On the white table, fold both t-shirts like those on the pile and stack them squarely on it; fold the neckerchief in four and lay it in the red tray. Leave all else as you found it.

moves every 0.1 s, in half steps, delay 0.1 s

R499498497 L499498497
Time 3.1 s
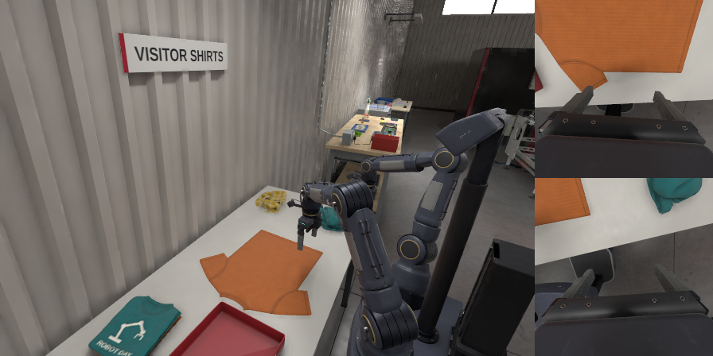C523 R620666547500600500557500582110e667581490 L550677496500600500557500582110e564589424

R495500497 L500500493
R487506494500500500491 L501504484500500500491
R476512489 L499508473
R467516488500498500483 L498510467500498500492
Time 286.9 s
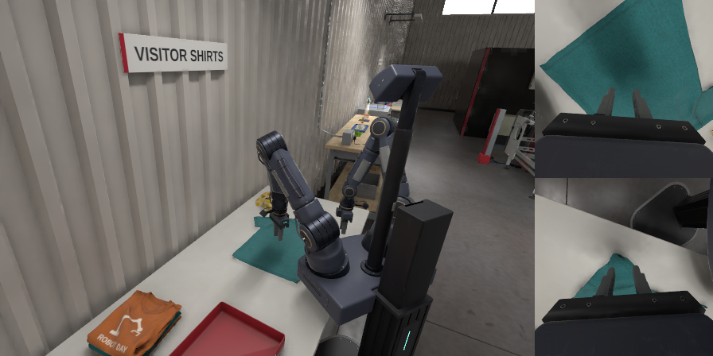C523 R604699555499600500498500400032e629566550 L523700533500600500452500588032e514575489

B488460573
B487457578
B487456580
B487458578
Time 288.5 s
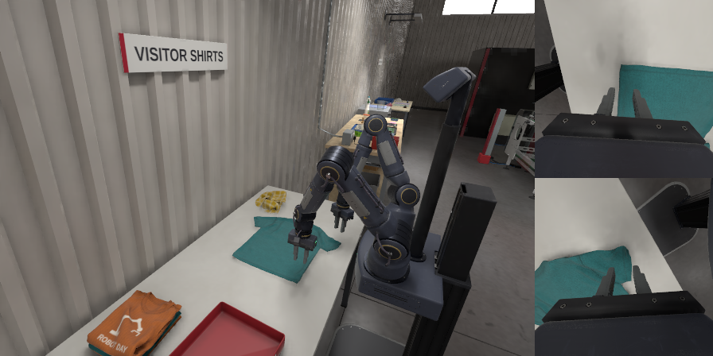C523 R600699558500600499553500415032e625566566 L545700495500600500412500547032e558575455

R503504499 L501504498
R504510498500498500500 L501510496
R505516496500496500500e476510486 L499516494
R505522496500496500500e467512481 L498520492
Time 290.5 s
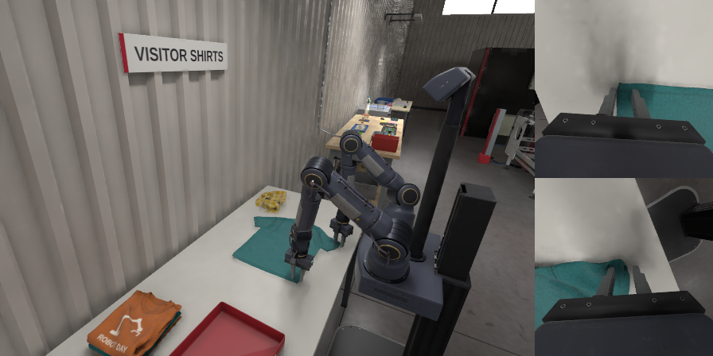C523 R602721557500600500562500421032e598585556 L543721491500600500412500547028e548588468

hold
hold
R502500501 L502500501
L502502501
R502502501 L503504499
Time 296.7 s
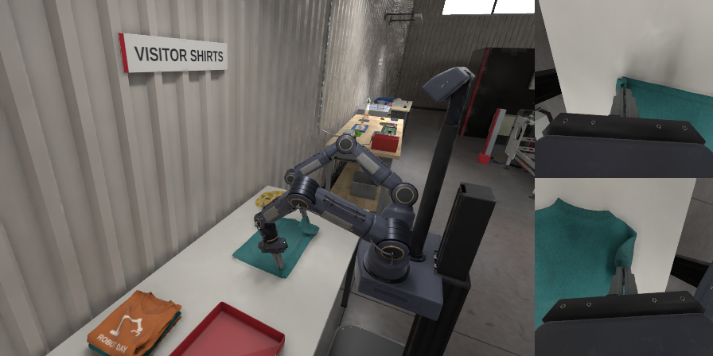C523 R558697582540591490588459475003e597599579 L525713500537591481420541543002e537607464

R481516511497490491500 L495502504495500489500
R484516509497492491500 L496502502496500492500
R489512505497494493500 L497502501496500495500
R493510503498496496500 L499502502496500495500
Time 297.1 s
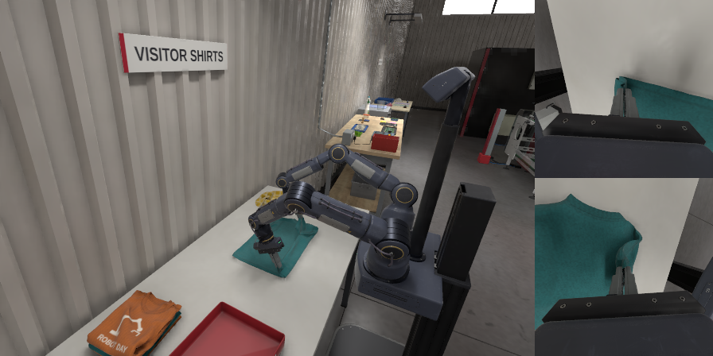C523 R554701584548587490585451482003e592608578 L524714501543588477423548541002e535612467

hold
hold
R502498501
hold
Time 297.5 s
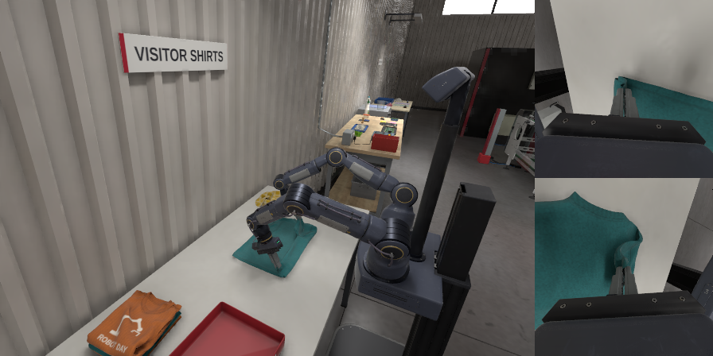C523 R553702585549587490585450483003e591610578 L523714501544587476423550540002e535613468

hold
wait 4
R504498498 L504498498
R507498497501500498500 L507498497 B502500500
R509498497 L508498496 B504500500
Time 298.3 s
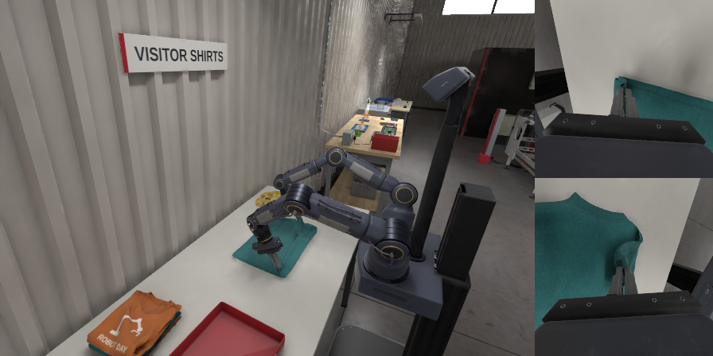C523 R553702585548587490585450483003e591610578 L524714501544587476423550540002e535612468

R511500495 L511500495 B505500500
R513500494 L513500494 B507501500
R520498492 L519498493 B509501500
R520498492 L520498492 B510501500
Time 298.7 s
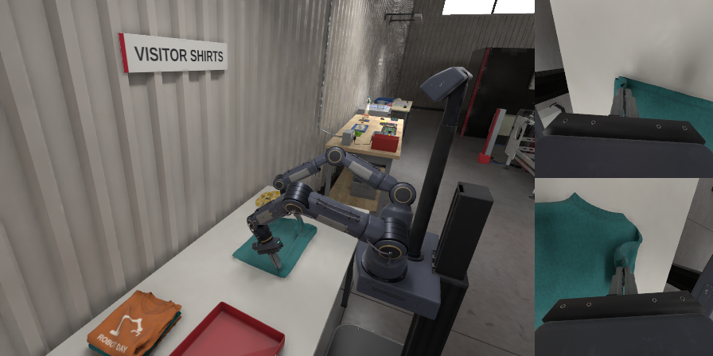C523 R553702585549587490585450483003e589607579 L524714501544587476423550540002e533611468

R523498491 L521498490 B511500500
R527498489 L525498488 B513501500
R527498489 L527498489 B514501500
R528498487 L528498487 B515501500
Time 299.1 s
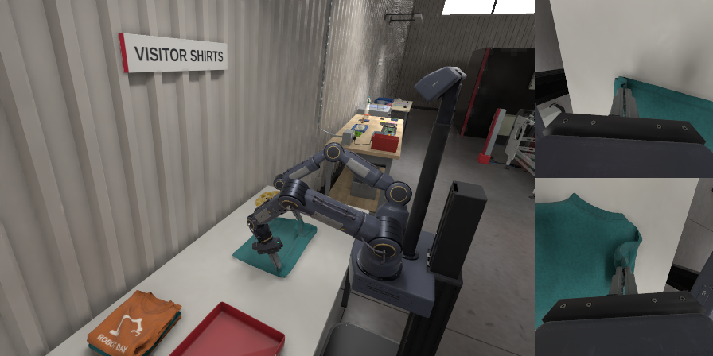C523 R553702585549587490585450483003e586603582 L524714501544587476423550540002e529608469

R529498488 L530498487 B515501500
R532498488 L533498486 B516501500
R533498486 L530498487e502492487 B516501500
R533498486 L530500487 B517501500
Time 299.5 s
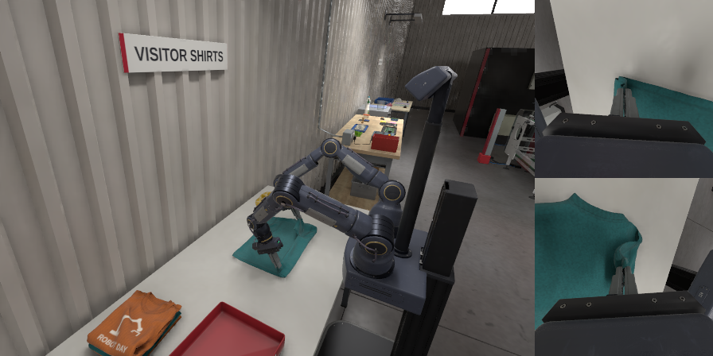C523 R553702585549587490585450483003e583598585 L524714501544587476423550540002e523605469

R530498487 L532498485 B517501499
R530498487 L532498488 B517501499
R530500487 L532498488 B516501500
R530498487 L530498487 B515501500
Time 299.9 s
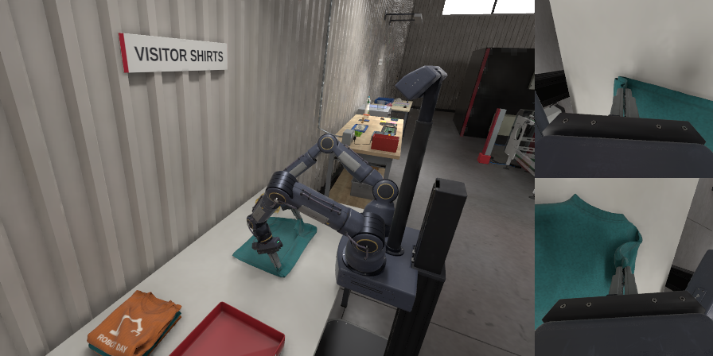C523 R553702585549587490585450483003e579594588 L523714502544587476424550541002e518602471

R528498487 L528498487 B514501500
R527498489 L527498489 B514501500
R526498491 L524498489 B513501500
R522498493 L520500492 B511501500
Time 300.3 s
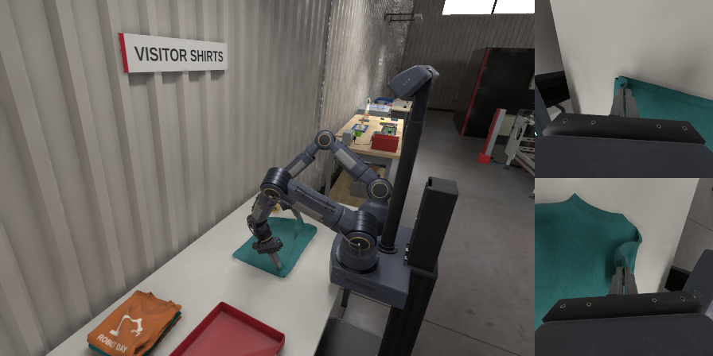C523 R553702585549587490585450483003e576591590 L523714502544587476423550541002e514600472

R520498492 L520498492 B510501500
R517498492 L517498492 B509501500
R513500494 L513500494 B507500500
R511500495 L509500497 B505500500
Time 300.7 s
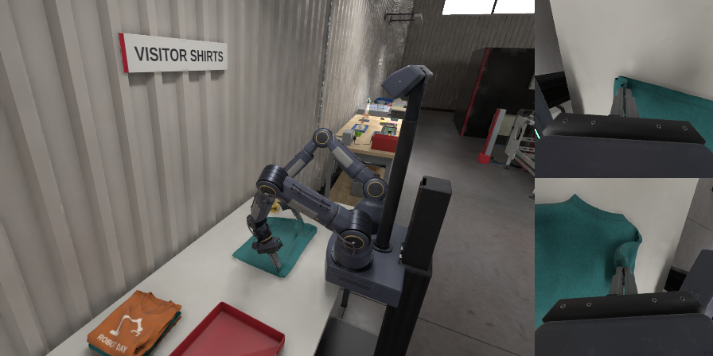C523 R553702585549587490585450483003e574590591 L523714502544587476423550541002e511599473

R509498497 L509498497 B503500500
hold
hold
hold
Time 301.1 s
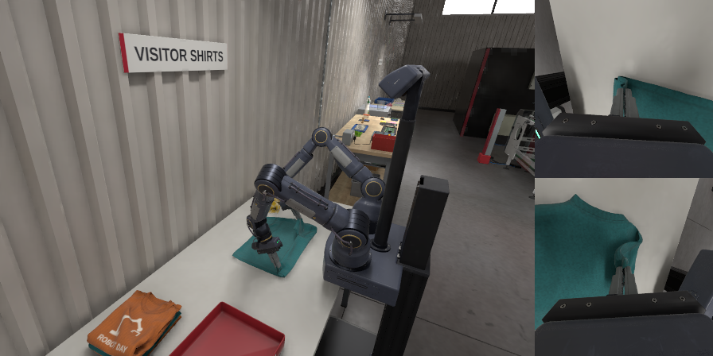C523 R553702585549587490585450483003e573589591 L523714502544587476424550541002e510598473

hold
hold
R499500502 L500498500498500499500
R496502502499498497500 L499498502498500496500
R491506503499496494500 L496500502497500493500
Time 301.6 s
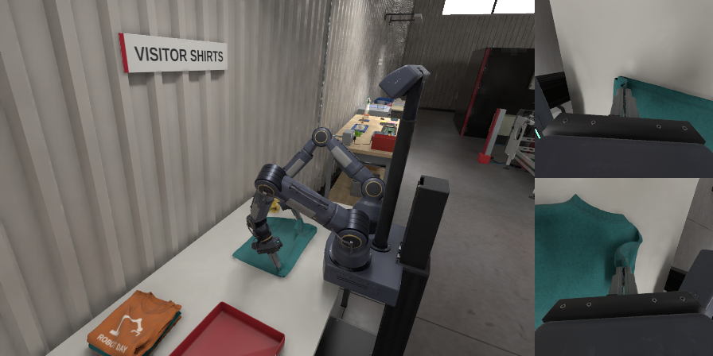C523 R553702586549586490585450483003e573590591 L523714502545586476424551540002e510599474

R487510506498496492500 L493500503496500492500
R486512507498496489500 L493498503495500489500
R483514508498494489500 L492498504495500489500
R483514508499494490500 L491500503495500489500
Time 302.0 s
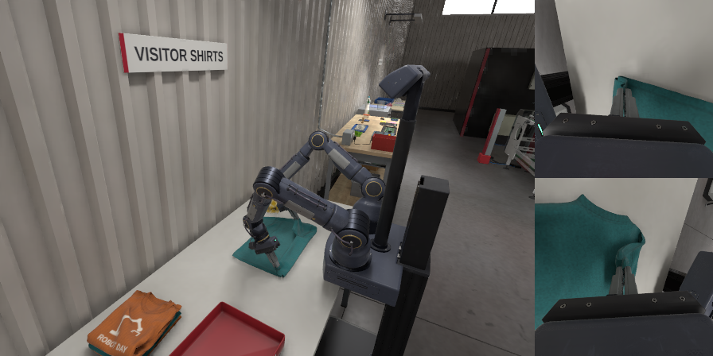C523 R550704587556583491581444486003e568597591 L521714502550582473427557538002e508603475

R486516507498494489500 L491498503493500488500
R487518508498494489500 L492498504493500488500
R488518507499494490500 L492500504494500491500
R491518506501496491500 L495504504496500492500
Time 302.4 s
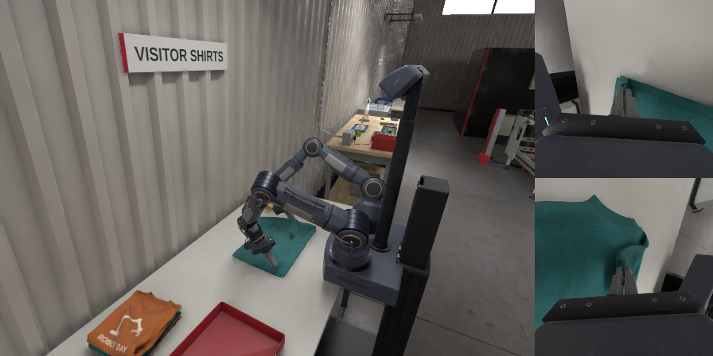C523 R546708589562578492577437491003e562605590 L519714503557577470432564536002e506608478

R491520506500496493500 L493506503496500492500
R490522508500496493500 L493508503497500493500
R491524506498496492500 L495510504497500493500
R495522504500496493500 L496510502496500495500
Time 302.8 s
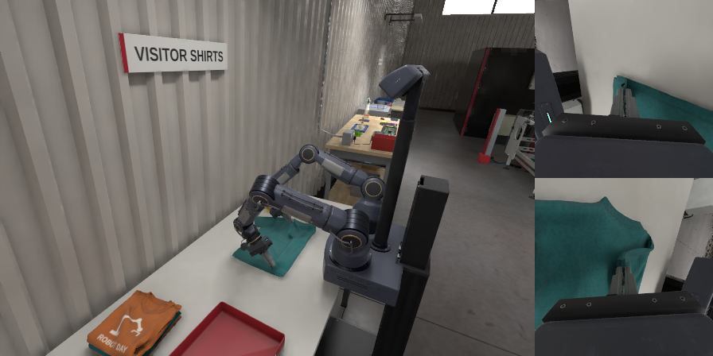C523 R543713590568573494573432493003e558614589 L517716504561572468436569534002e505613480

R498518503499496494500 L496508502496500495500
R499514502 L499506502
R499510502499498497500 L500504500499500497500
R500504500 L500502500
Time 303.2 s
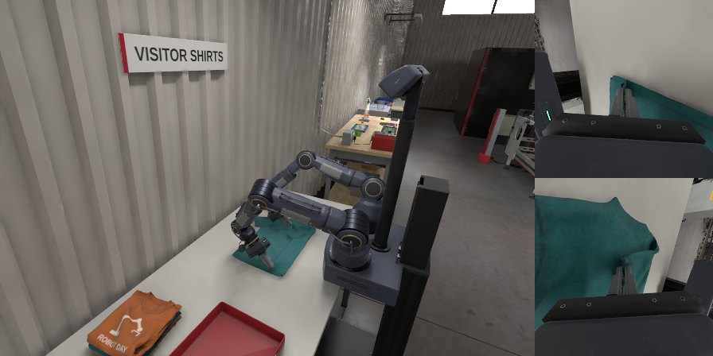C523 R542716591570571495571430495003e556619588 L516718505563570466438572533002e504616481

hold
hold
L503498499
hold
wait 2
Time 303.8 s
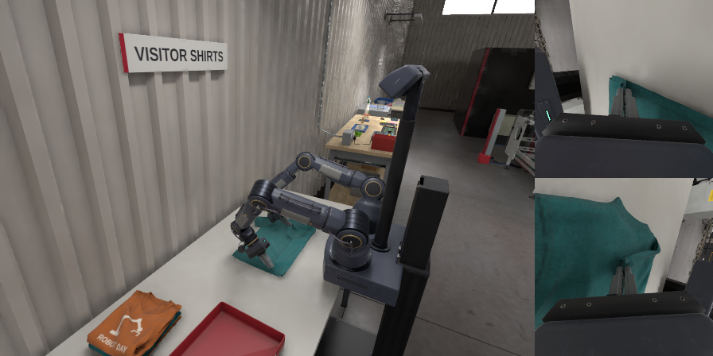C523 R542717591571571495571429495003e556620588 L516718505564570466439572533002e504617481

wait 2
R500498500
R499500502501500503500
R496500502
R493500503501500503500 L503498499501502503500
R492500502499500504500
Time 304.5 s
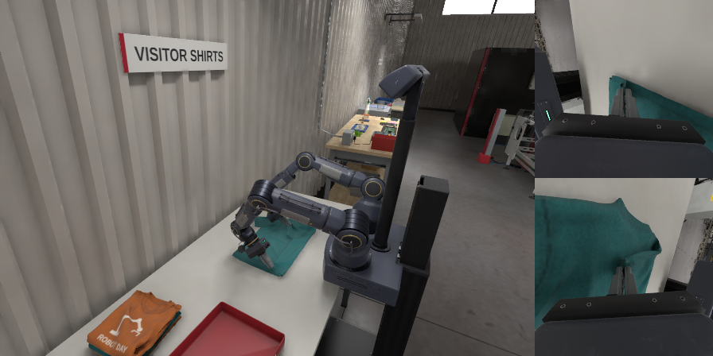C523 R541717591569572495572430495003e556620588 L516718505563570466438571533002e504616481

R492500502500498507510 L502498501502500504510
R493500503501498510504 L500498500504500508505
R494500501501498513511 L501498498505500511511
R497498501502500516500 L503498499507500514500
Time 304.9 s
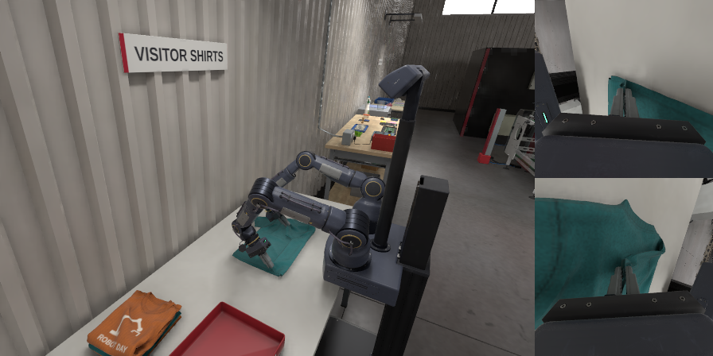C523 R539717592564576496576435496013e557617588 L516718505559574468435567535012e505613480

R499498502501500520510 L502498501509500518510
R499498502502500523500 L499496502510500521500
R499498502502500523500 L499496502512500522500e511466481
R496498499500500522500 L496496502513500521500
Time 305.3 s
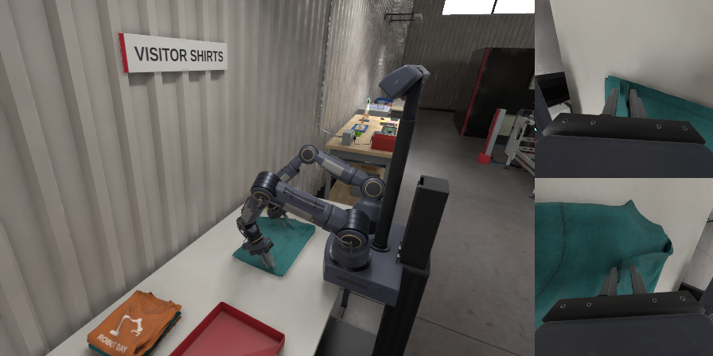C523 R538717592552585497585448495023e561609590 L516718505548584474426554540022e507606477

R496500499501500520500 L496498502511500519500
R491500499501500520500 L492500504509500518500
R487500501501498520500 L488500507509500518500
R484500502499498519500 L486502507509500518500
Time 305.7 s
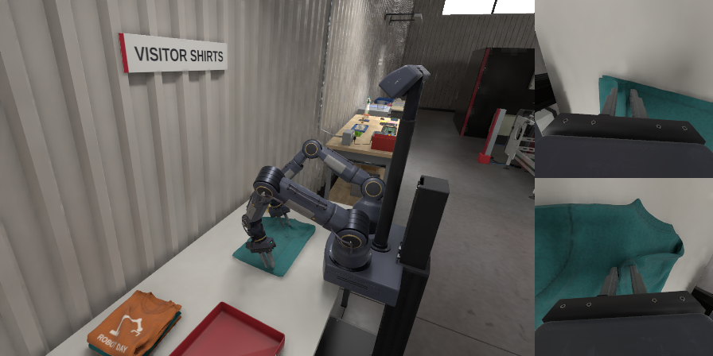C523 R536717592539592498592461495023e564603591 L514718506535591481419540543022e510600475

R483502501499498519500 L484502509509500518500
R480502501501500520500 L483502511511500517500
R480502501502500518500 L481500511511500517500
R479498503501498517500 L481498511508500517500
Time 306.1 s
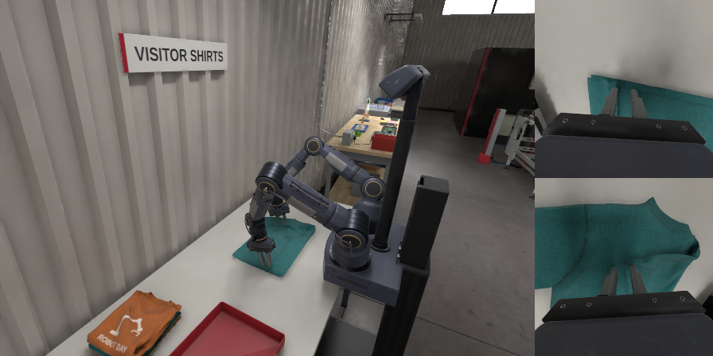C523 R532718593526596499596474496023e566600592 L510718508524596488415527546022e511596475

R478494504501498517500e511492512 L481496511506500516500
R479488506500498514500 L483488511506500513500
R479480506501498513500 L482478512507500512500
R479472506501498513500 L482470512508500510500
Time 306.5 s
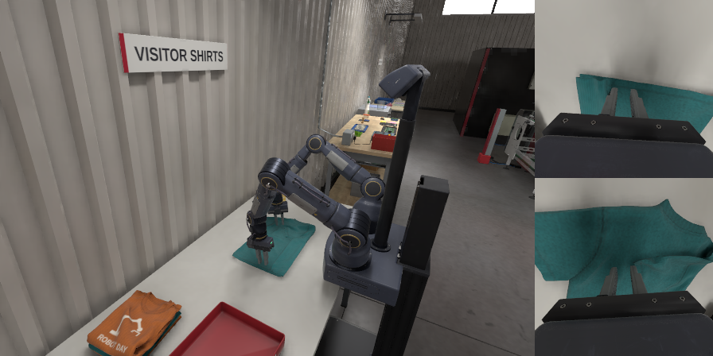C523 R527716594516599500599484497023e568598593 L505716511514599492413516547022e514592476

R477468506501498513500 L481466511506500509500
R476468511499496512500 L479468513505500511500e511484491
R477472513501496510500 L477472516505500511500
R478478519500498507500 L475478517503500507500
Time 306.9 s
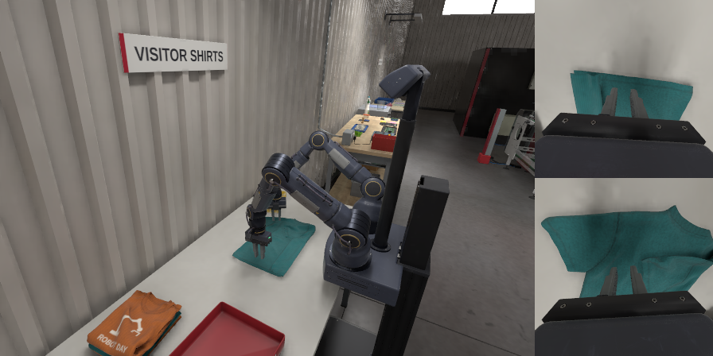C523 R522710596507600500600493499023e571594594 L501710514507600496412507547022e517588473

R475482519499498504500 L472482517502500504500
R473484523499498504500 L471484519502500504500
R470484523499496504500 L468484519
R469484525 L467484521502500504500
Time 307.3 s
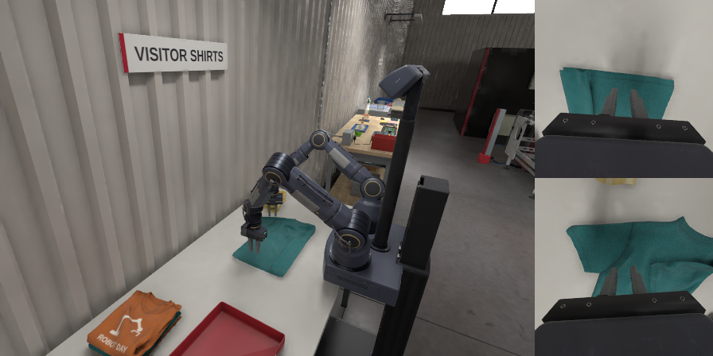C523 R515706601504600500600496501023e572595596 L494706518504600498412505547022e517588474

R468486527501498503500 L465486520502500504500
R468486527501498506500 L465488520502500504500
R471490526501496506500 L468490519502500504500
R473492523 L471492519
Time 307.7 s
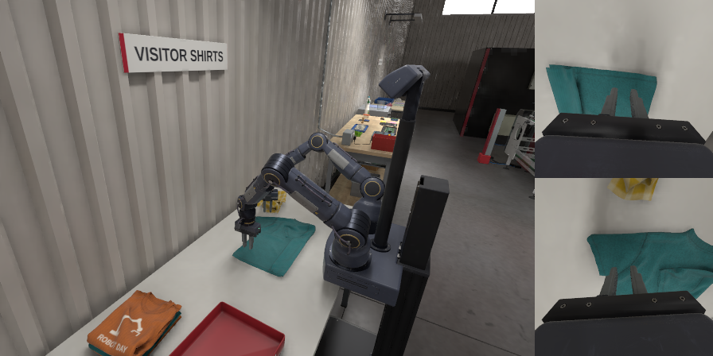C523 R508704606501600500600499504023e571598597 L486704522502600499412502547022e516590475

R473494523499498504507 L471494519502500504508
R475496519 L475496517501500503500
R479498517499498502500 L477498516
R481500514500496500500 L478498514e487522506
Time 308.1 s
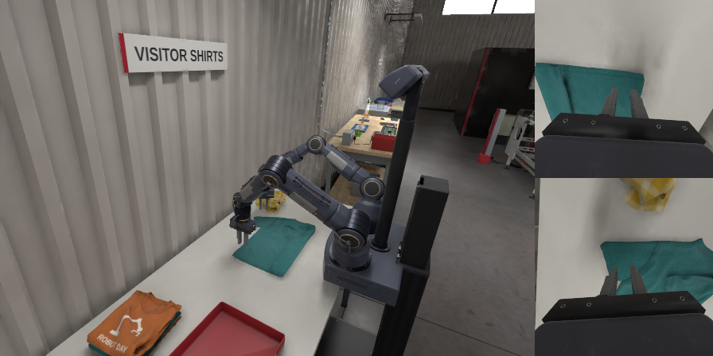C523 R503703611500600500600500505028e569603598 L480703526500600500412500547026e514593478

R481500514 L479500513
R482500512502498501500 L482502512
R483502511 L485502512
R486502510500498500500 L489502509
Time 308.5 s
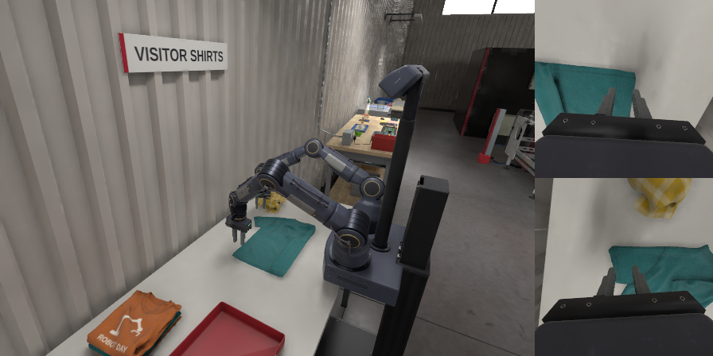C523 R498703614499600500600501507030e566607598 L476704529500600500412500547030e512596479

R490502508500498500500 L490502508
R494502506 L492502504
R496502502 L496502502
hold
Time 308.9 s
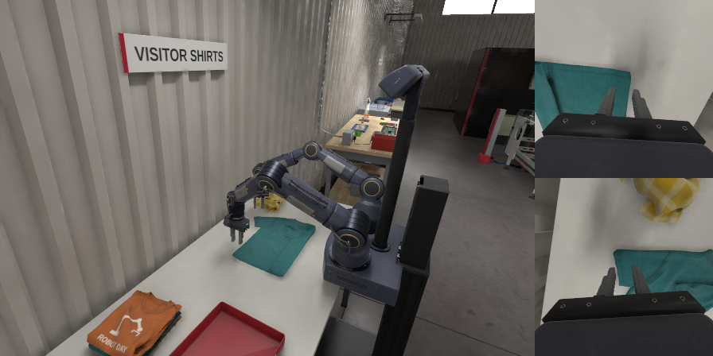C523 R496704615500600500600500508030e565610598 L474704531500600500412500547030e511598480

hold
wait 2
R501502498500498500500 L500502500
R499508497 L498508499
R499514497500498500500 L495514497
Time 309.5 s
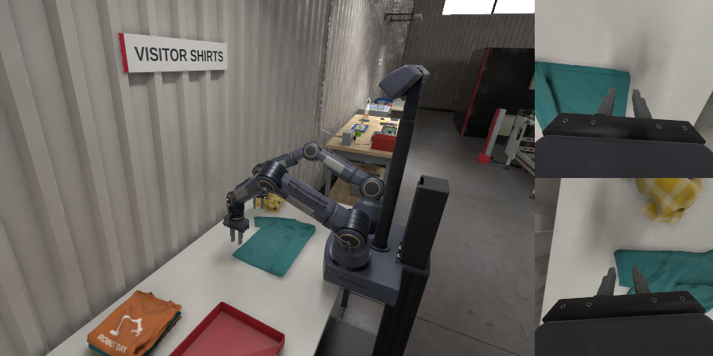C523 R496705615500600500600500509030e565611598 L474705531500600500412500547030e511599481

R498518496 L495518497
R498522496500498500500 L495522497
R498526496500496500500 L495524497
R497524498 L495524497
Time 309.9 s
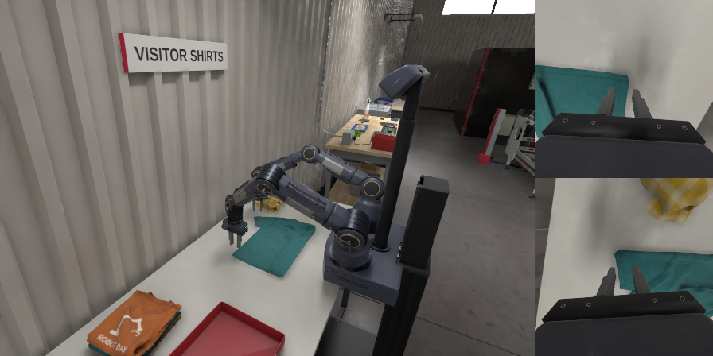C523 R495710614500600500599500510030e563615598 L472710530500600500412500547030e510602481

R498524496500496500500 L497524498502500501495
R499524497 L497524498
R501524498 L498524499
R500522500 L500522500
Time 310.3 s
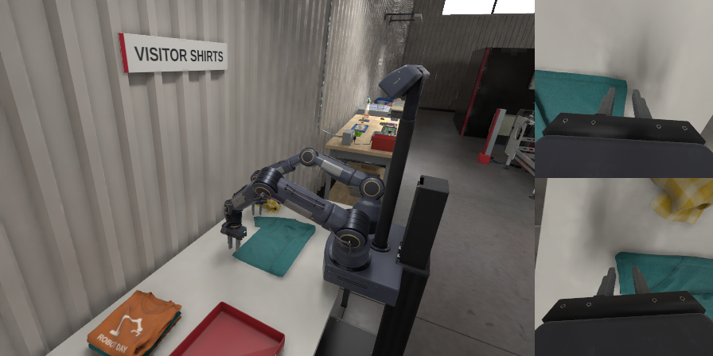C523 R494716614500600500599500512030e561619598 L471716530500600500412500547025e508606482

R501522498 L501520498
R503520499 L501520498
R503516499 L501518498
R503512499 L501512498
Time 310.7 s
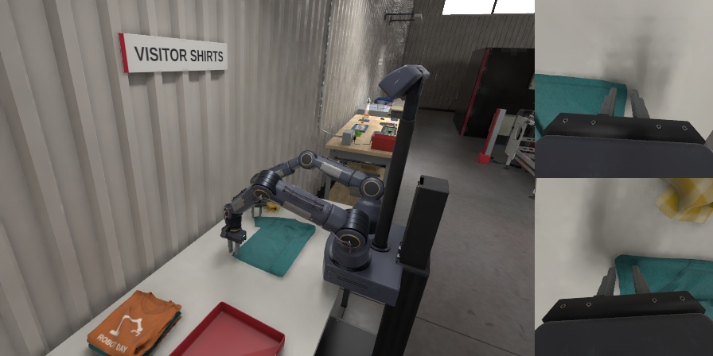C523 R494721614500600500599500512030e561622597 L471721530500600500412500547025e507609483

R503508499 L501506498
L503502499
L503500499
R501498498
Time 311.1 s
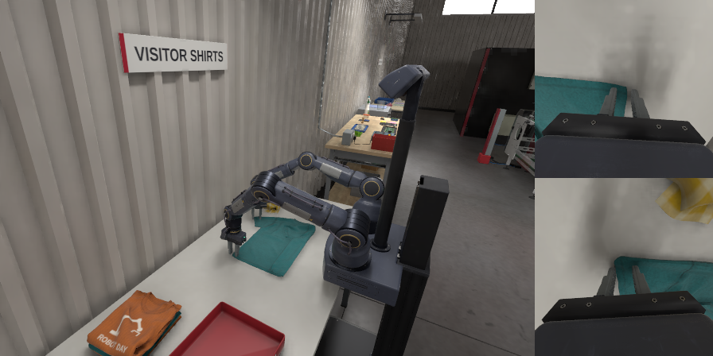C523 R494721614500600500599500512030e560623597 L471721530500600500412500547025e507609484

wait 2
R503500499 L504500498
R503504499 L507500497
R503504499 L507502497
R503504499 L504506498
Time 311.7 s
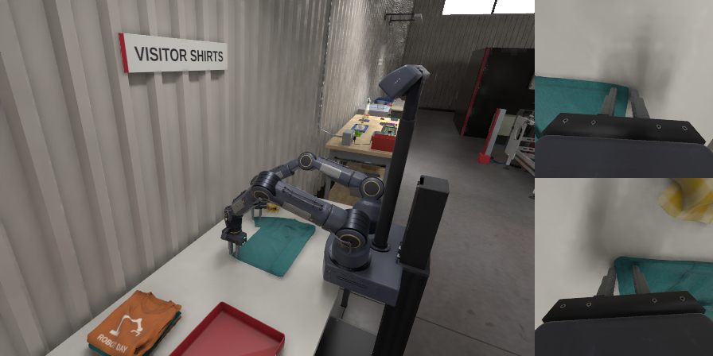C523 R494722614500600500599500512030e560624597 L471722529500600500412500547025e507609484

R503504499 L503508499
R503504499
R503504499 L501504498
R503506499500498500494 L501504498500500500495
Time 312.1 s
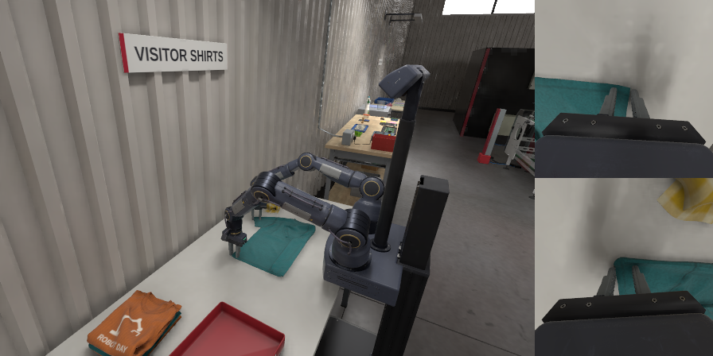C523 R494723614500600500599500512030e560624597 L472723529500600500412500547025e507610484

R506504499 L503504499
R507504500500500500490 L504504498500500500490
R509504501 L507504497
R510504499501500498493 L505504496500500500496
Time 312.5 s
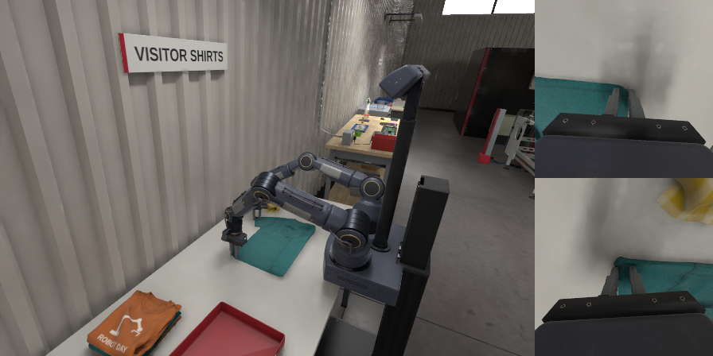C523 R495723614499600500599501512020e560624598 L472723529500600500412500547015e507610484

R510504499 L508504496
R508504498500500500496 L507504497500500500497
R510504499 L508504496
R510504499500500500495 L505502496500500500495
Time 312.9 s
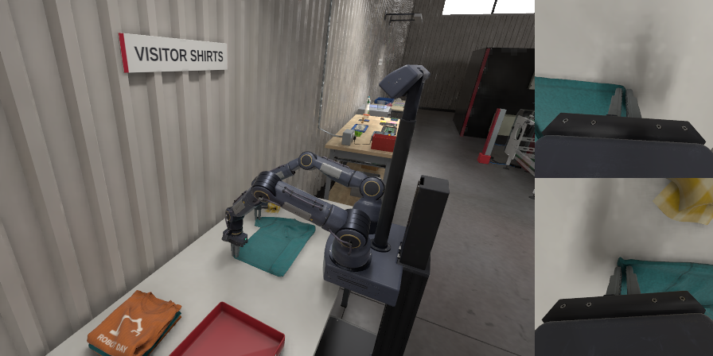C523 R496723614500600500599500513009e561623598 L473723529500600500412500547007e507609484

R512504501 L508502496
R512504501 L508504496
R510504499 L508504496
hold
